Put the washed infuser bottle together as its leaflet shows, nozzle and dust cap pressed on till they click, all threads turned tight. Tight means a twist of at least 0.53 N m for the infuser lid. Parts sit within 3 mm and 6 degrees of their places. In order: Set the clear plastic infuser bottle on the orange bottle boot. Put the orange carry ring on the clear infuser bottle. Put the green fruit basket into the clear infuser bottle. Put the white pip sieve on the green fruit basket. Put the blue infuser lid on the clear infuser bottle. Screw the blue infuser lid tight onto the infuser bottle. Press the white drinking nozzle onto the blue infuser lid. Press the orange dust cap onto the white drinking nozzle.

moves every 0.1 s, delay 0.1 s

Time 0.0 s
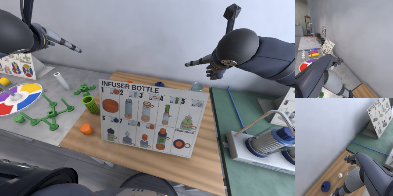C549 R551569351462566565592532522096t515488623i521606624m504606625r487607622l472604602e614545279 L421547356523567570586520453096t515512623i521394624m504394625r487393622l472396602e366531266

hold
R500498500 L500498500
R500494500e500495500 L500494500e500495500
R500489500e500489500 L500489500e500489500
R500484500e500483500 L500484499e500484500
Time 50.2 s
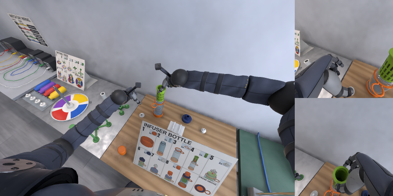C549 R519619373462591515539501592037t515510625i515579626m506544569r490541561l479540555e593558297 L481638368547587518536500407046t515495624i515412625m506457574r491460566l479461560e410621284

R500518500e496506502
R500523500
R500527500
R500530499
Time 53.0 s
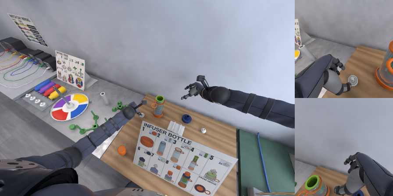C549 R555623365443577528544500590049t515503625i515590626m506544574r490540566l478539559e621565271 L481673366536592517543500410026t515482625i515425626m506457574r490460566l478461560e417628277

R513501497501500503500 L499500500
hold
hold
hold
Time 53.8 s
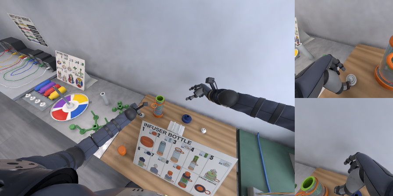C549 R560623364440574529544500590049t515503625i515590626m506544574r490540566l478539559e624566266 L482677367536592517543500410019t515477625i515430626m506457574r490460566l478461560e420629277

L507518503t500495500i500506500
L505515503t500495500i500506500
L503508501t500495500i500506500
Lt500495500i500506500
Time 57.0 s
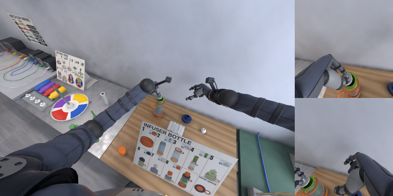C549 R560623364440574529544500590049t515503625i515590626m506544574r490540566l478539559e624566266 L517634373539592504510500401001t515465625i516444626m507455563r490458556l478458551e437617302

hold
hold
L500504500501500500500
L501508499502500500500
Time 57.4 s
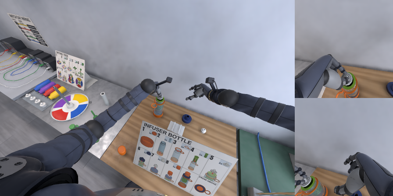C549 R560623364440574529544500590049t515503625i515590626m506544574r490540566l478539559e624566266 L517635373539592504510500400001t515465625i516444626m507455563r490458556l478458551e438617302

L501510499
L499509499
L499508500
L499508500
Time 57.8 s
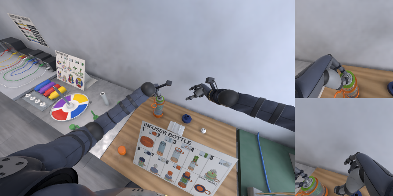C549 R560623364440574529544500590049t515503625i515590626m506544574r490540566l478539559e624566266 L517639373539592505510502400001t515465625i516444626m507455563r490458556l478458551e437618300

L500505500
hold
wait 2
Rt500499500i501503500m500500504
Rt500494500i504508500m499505523
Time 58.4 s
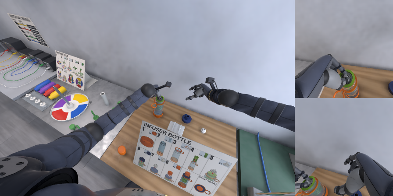C549 R560623364440574529544500590049t515503625i515590626m506544574r490540566l478539559e624566266 L517640373539592505510502400001t515465625i516444626m507455563r490458556l478458551e437619300

Rt500489499i506512499m499528544
Rt501487499i506509500m500552544
Rt501490498i505508498m501555526
Rt500495499i503504499m502537507
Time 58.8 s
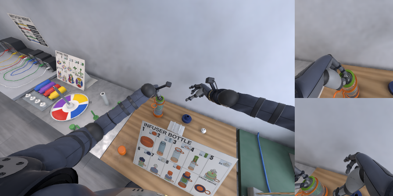C549 R560623364440574529544500590077t515493624i521602625m505568618r490540566l478539559e624566266 L517640373539592505510502400001t515465625i516444626m507455563r490458556l478458551e437619300

Rm501517500
hold
Rt500507502i500494502m500496500 Lt502490497i502511496r500499500
R501504500498501497500i500494501m500495500 L500501500500499500500t501496499i501504499
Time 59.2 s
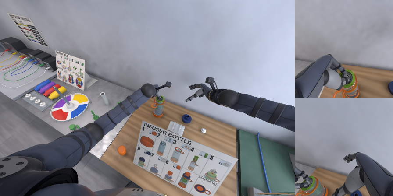C549 R560623364440574529544500590096t515488623i523606624m506606625r490540566l478539559e624566266 L517640373539592505510502400001t515465625i516444626m507455563r490458556l478458551e437619300

R503509499496502494500i500495501m500495500e497496506 L500501500500498500500t500501500i500499500r500501500
R506520498495503491500t500504501m500499500l501500500e495498509 L500500500500499500500t500502500i500498500r500501500
R508531497493504489500t500511501i500496501m500496500r500500499l501500499 L500499500500501500500t500503500i499497500
R509536496492504488500t500501500i500499500m500499500r500500501l501500500 L497492500t500504500i499496500
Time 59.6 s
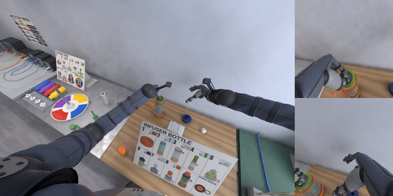C549 R562628364447580527546501589091t515495625i523600625m506601625r490540566l478539559e623565268 L517640373539592506511502401003t515467625i516443626m507455563r490458556l478458550e438619300

R510537496492504486500t500506501i500495501m500495500r500500499l500500499 L492483500t500510500i499488499m500501504r500501502l500501501
R509536496491504486500t500494499i500502500m500501500r500500501l500500501 L483475500500500498500t500506500i499490499r500501506l501502505
R508535496491504486500t500495499m500501500 L475470501500501497500m500502505r500501505l501502504e477492504
R507537496491504486500i500503499 L466473504500501494500i500498500m500500506l501501506e469492501
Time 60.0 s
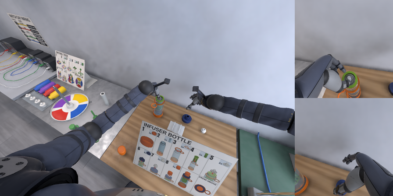C549 R567644362466592519552502585082t515500626i523596626m506597625r490540565l479539559e618568274 L513634373540591506511502401015t515475625i515433626m507456566r490459558l478459552e434618301

R507538497492505485500 L459479508500501491500r500500502
R506537498492505486500 L455486510500502489500m500499504r500500502l500501504
R503534498492504487500 L454490510500502488500i500501500r500500502l500500502
R501528499493503489500 L455495510500501488500m499500502r500500502
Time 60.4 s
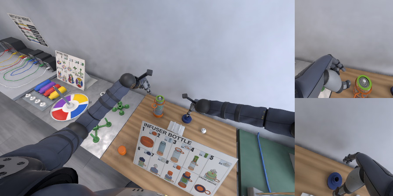C549 R571662360487599508558501581090t515494625i523599625m506599625r490540566l479539560e609574283 L497624376551586505509501400017t515475625i515431626m507456572r490459563l478461558e419616299

R500520500495502491500 L457499509500501489500r500500502l501500501
R500510500497502495500 L464502508500501491500r500500502
L473502506501501494500m500500501
R501500500 L486501503501500497500
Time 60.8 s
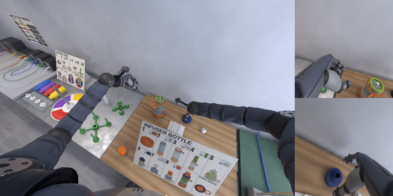C549 R572671359500600500561500579090t515494625i523599625m506599625r490540566l479539560e601579288 L479623380565576504507500400016t515475625i515432626m506457574r490459565l479461560e406614291

hold
hold
hold
hold
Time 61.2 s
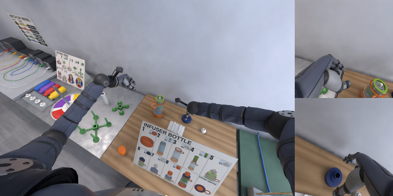C549 R572671359500600500562500579090t515494625i523599625m506599625r490540566l479539560e601579288 L475623381567574505507500400016t515475625i515432626m506457574r490459566l479461560e403614290

hold
R500509500t500504500i500495500m500495500 L500500500
R500519500
R500525499t500504500i500495500m500495500
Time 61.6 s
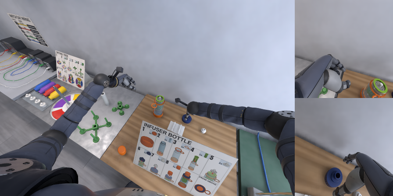C549 R572672360500600500562500579088t515495625i523598625m506598625r490540566l479539560e600580288 L476623381567574505507500400016t515475625i515432626m506457574r490459566l479461560e403614290

R499525499t500504500i500495500m500495500
R500523500i500495500m500495500
R500519500501499500500t500503500i500495500m500495500
R500511499t500503500i500495500m500495500
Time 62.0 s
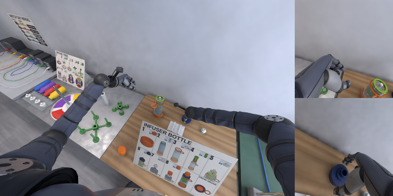C549 R572683359500600500562501579075t515501625i523591625m506591625r490540566l479539560e596586288 L476623381567574505507500400016t515475625i515432626m506457574r490459566l479461560e403614290

Rt500503500i500495500m500495500
Rt500503500i500495500m500495500
Rt500503500i500495500m500495500
Rt500498500i500495500m500495500
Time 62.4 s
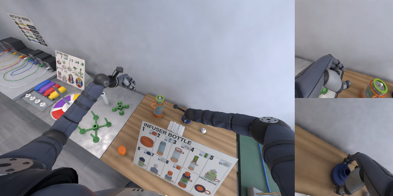C549 R572686359500600500561500579066t515504625i523585625m506585625r490540566l479539560e595588288 L476623381567574505507500400016t515475625i515432626m506457574r490459566l479461560e403614290

Rt500506500i500497500m500497499
Rt501525498i499491499m500491498r500500497l500500498
Rt502541494i499484498m500485496
Rt503543492i499481497m499481495l501500497
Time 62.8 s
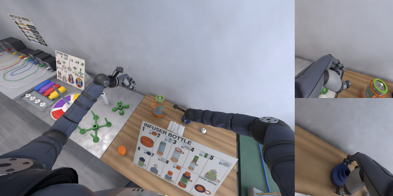C549 R572686359500600500561500579063t515505625i523582625m506583625r490540566l479539559e595588288 L476623381567574505507500400016t515475625i515432626m506457574r490459566l479461560e403614290

Rt503543490i499477496m499478494r500500497
Ri498477496l501501498
R500498500r500500497l500500498
R498488501500501500500r500500497l500500498
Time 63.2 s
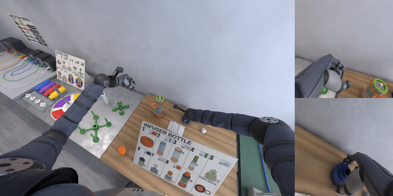C549 R572686359500600500561500579061t515507624i524582625m506583625r491540561l479540556e595588288 L476623381567574505507500400016t515475625i515432626m506457574r490459566l479461560e403614290

R495476501500502500500
R488463503500503500500r499500497l500501498
R481456505500505500500e500475510
R476453506500506500500
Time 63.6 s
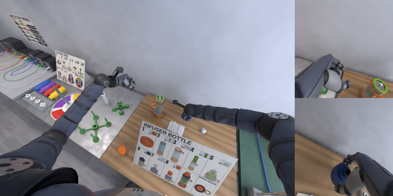C549 R568674360500600501564500577061t515507624i524582625m506583625r490540558l479540553e597583289 L476623381567574505507500400016t515475625i515432626m506457574r490459566l479461560e403614290

R474453506499507500500r500501499l500501498
R471455507499507500500
R468456508499507500500
R466458509500507500500r500501499
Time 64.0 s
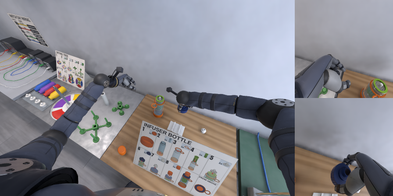C549 R556653363500600500572500570061t515507624i524582625m506583625r490541557l478541551e594573295 L476623381567574505507500400016t515475625i515432626m506457574r490459566l479461560e403614290

R464461509500506500500
R461466510499506500500
R457470512500507499500r500502499
R453479512500507499500
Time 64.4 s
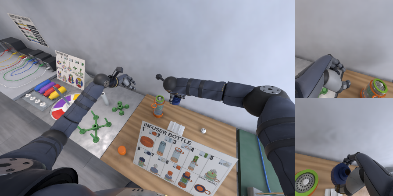C549 R539637368500600500579500562061t515507624i524582625m506583625r490542556l478541551e582566302 L476623381567574505507500400016t515475625i515432626m506457574r490459566l479461560e403614290

R453488512500507500500
R460496510500506500500e456511505
R470500507500504500500e465518501
R485502503e482513499
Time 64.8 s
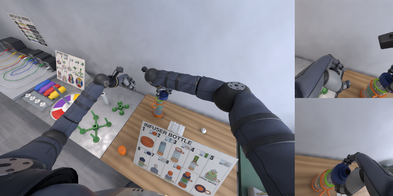C549 R521632372500600500584500554061t515507624i524582625m506583625r490543556l478541551e561566306 L476623381567574505507500400016t515475625i515432626m506457574r490459566l479461560e404614290

R497501501
hold
hold
R500505500501500500500
